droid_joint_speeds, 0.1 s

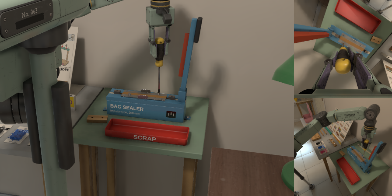R joints -26 107 77 77 77 104 90, 780 -152 243, 3 -2 -100, -57 82 -3, 30. Torso joints 612. Base. Camera -449 -498 642, 87 27 -41, 31 -95 3

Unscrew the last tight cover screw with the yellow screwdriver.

[0.03, 0.11, 0.15, -0.08, -0.14, -0.07, -1.99, 1.00, 0.000, 0.000, 0.000, 0.00]
